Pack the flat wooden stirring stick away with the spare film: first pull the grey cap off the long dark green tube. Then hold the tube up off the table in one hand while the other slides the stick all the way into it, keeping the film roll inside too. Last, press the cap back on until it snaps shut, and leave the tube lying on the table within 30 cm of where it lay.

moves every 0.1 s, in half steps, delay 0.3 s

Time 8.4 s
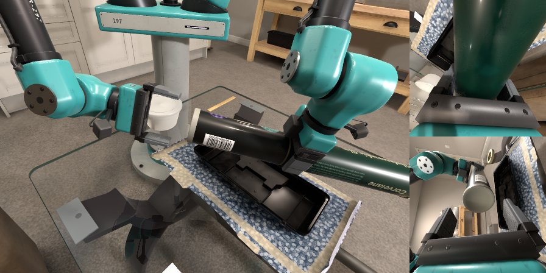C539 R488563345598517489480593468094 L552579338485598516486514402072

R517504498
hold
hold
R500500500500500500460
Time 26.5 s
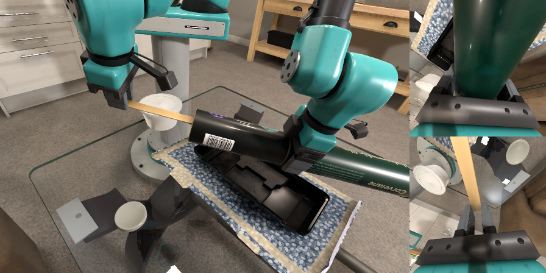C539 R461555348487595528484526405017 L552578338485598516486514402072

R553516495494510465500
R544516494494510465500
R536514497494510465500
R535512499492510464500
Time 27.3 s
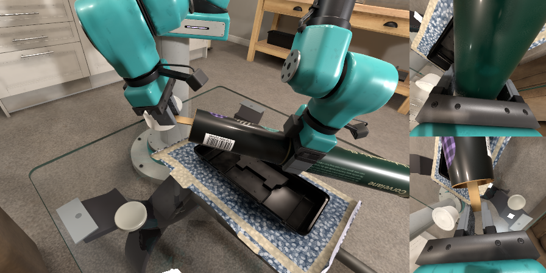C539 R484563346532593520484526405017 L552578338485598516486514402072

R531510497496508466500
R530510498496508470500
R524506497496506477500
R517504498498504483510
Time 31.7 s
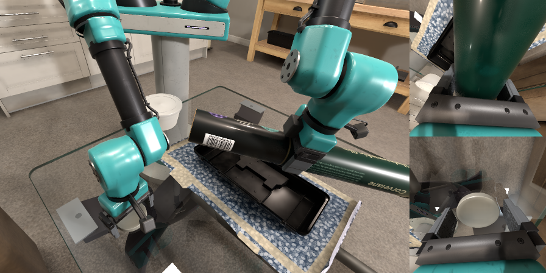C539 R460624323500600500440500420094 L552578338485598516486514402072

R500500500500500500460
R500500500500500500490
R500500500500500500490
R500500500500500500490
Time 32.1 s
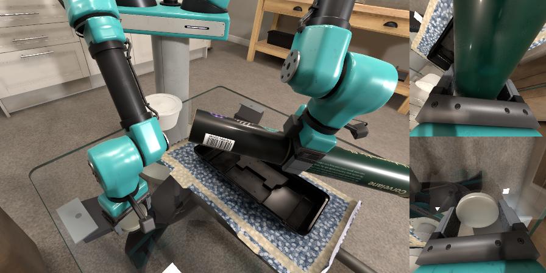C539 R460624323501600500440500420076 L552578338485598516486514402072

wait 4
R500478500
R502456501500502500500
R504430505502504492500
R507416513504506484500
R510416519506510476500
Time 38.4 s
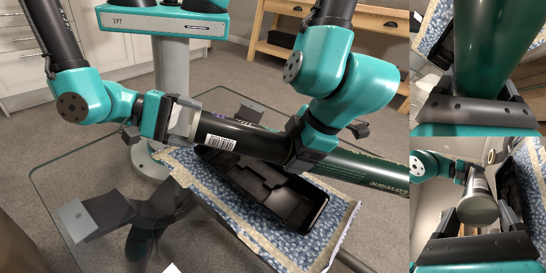C539 R499565344598517488480593468076 L553578338485598516486513402072

hold
R521504500
hold
R518504501
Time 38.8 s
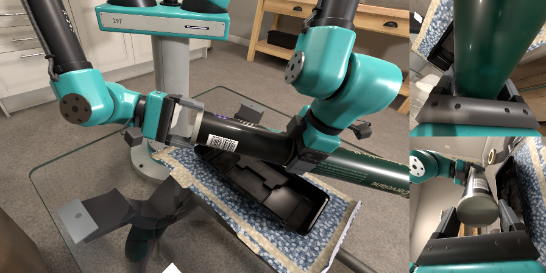C539 R500565344598516488481593468076 L554579338485598515486513402072

R511502501
R501500503
R492498502
R489498503
R492500502
hold
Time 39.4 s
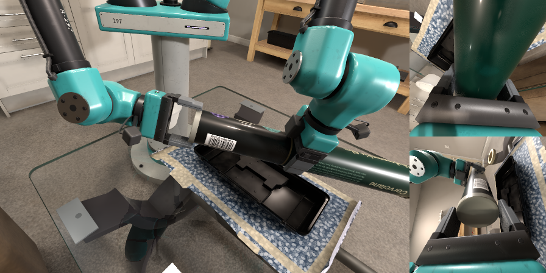C539 R499565344598517488480593468076 L553579338485598516486514402072

hold
R500500500500500500500
hold
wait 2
R500500500
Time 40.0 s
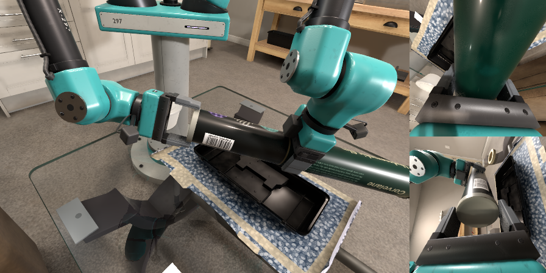C539 R498565345598517488480593468076 L552578338485598516486514402072

hold
hold
hold
R500500500500500500518
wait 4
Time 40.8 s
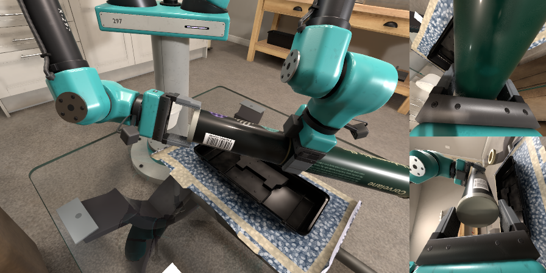C539 R499565344598516488480593468081 L552578338485598516486514402072

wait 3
R476496503501500503500
R451492505 L498500499
R427482508 L483502498498506499500
R414472512 L466508495496514498500
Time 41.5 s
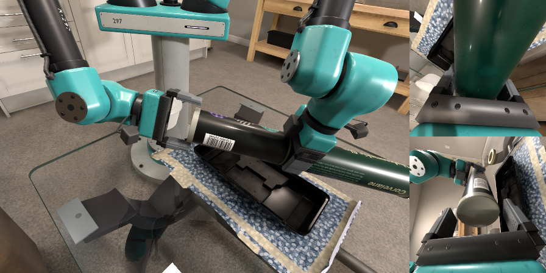C539 R498565344598517488480593468094 L552578338485598516486514402072

R401458510 L443514492493522496500
R406452510 L426520489491526495500
R406450510 L411522488489530494500
R417454510 L409524487489532496500
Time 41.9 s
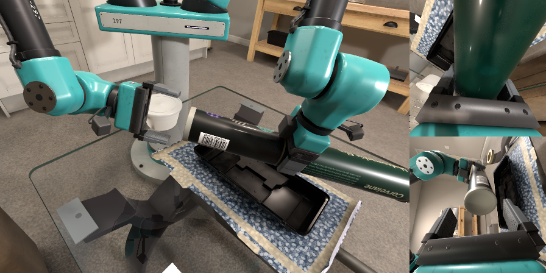C539 R484561346598518488479592468094 L548579338486598515481512403072

R437464507 L409524487489532496500
R459476505 L412524486489532496500
R480490503 L412528486489534494500
R495498502 L412538486489532494500
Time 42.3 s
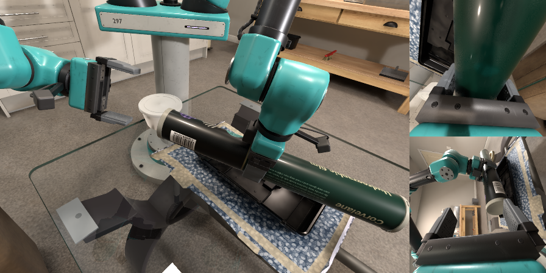C539 R464551348598518488479592468094 L531584335493599510460507408072

L424556488490526497500
L441574491492520498500
L466586495496512500500
L488590498
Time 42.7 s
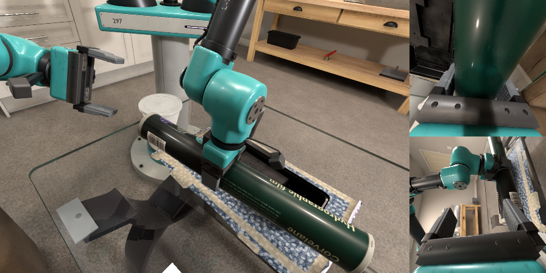C539 R458548349598518488479593468094 L514590332498600505441503419072

L500580500
L503558499498500499500
L503538499
L503526499
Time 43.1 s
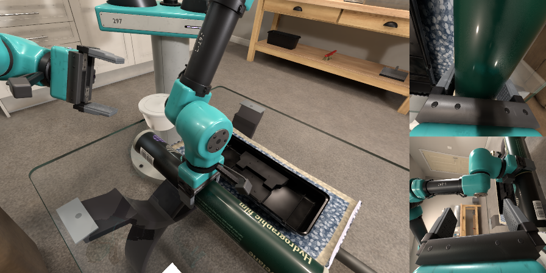C539 R459548349598518488479592468094 L503606331500600501431500428072

L501512498
hold
hold
L500500500500500500522
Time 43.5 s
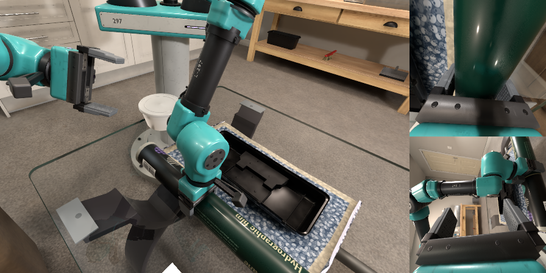C539 R459548349598518488479592468094 L503619331500600500431500428072

hold
hold
hold
hold
hold
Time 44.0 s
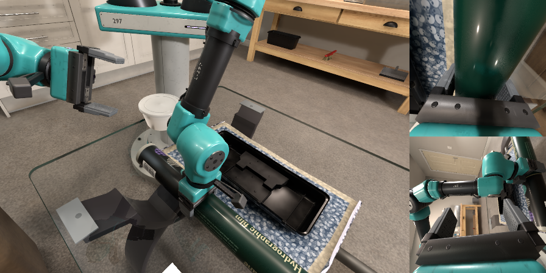C539 R459548349598518488479592468094 L503619331500600500431500428072

hold
hold
L500490500
L500472500
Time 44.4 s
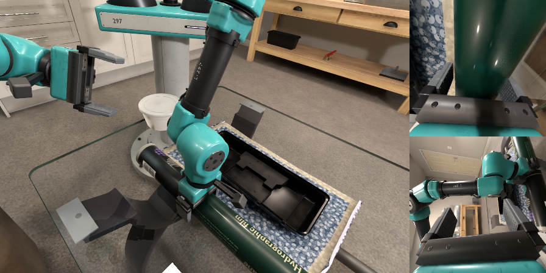C539 R459548349598518488479592468094 L503619330500600500431500428090

L501446498
L502420501
L502406501
L500406500
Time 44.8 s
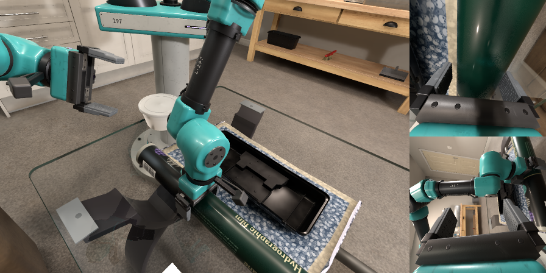C539 R459548349598518488479593468094 L503615330500600500431500428094

L498418499
L500442500
L500468500
L500488500
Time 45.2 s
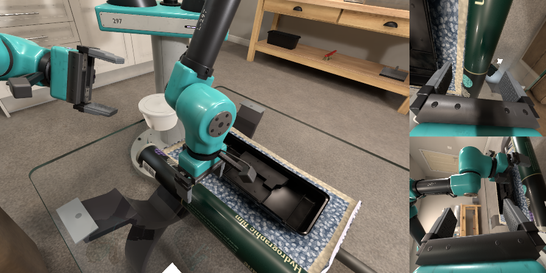C539 R459548349598518488479593468094 L503597331500600500431500428094

hold
hold
hold
hold
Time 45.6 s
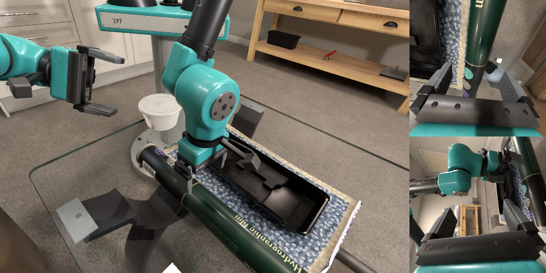C539 R459548349598518488479593468094 L503589331500600500431500428094

hold
hold
hold
hold
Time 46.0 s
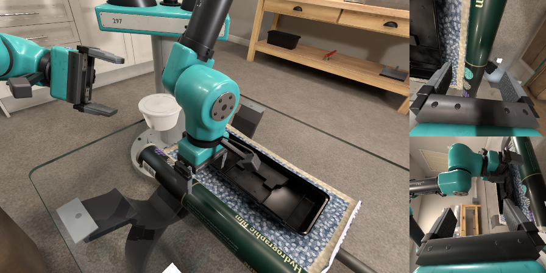C539 R459548349598518488479592468094 L503589331500600500431500428094

hold
hold
hold
hold
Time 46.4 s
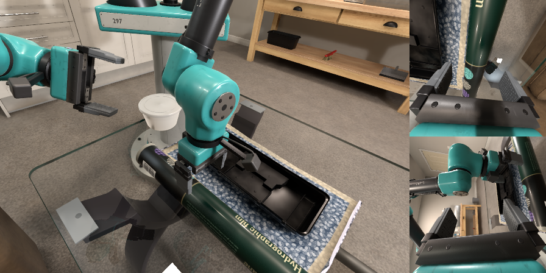C539 R459548349598518488479592468094 L503589331500600500431500428094

done
